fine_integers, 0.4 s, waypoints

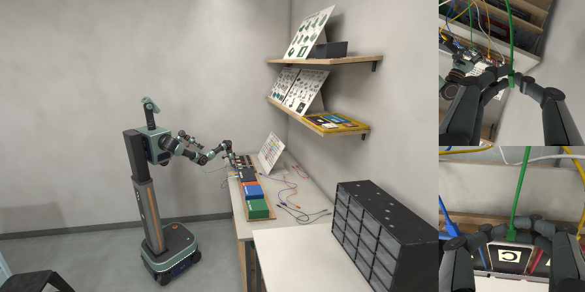R 659 -255 853, 12 -17 -98, 54 84 -9, 5, tips 0 -13 129, 12 8 130, -12 10 130. L 559 95 996, 53 -56 -64, 48 82 -31, 3, tips 0 10 145, 12 -10 146, -12 -10 147. Base. Camera -652 -1667 1800, 59 72 -35, 75 -65 -8
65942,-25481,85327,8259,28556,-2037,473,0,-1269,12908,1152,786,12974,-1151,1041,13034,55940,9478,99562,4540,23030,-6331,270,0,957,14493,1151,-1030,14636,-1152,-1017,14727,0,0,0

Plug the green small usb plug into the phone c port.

66700,-25997,85471,8274,28348,-1492,0,0,-191,12273,1152,-13,12556,-1151,78,12562,56046,9452,99504,4544,23046,-6319,0,0,-290,13877,1152,-14,14231,-1152,186,14223,17,-9,-3
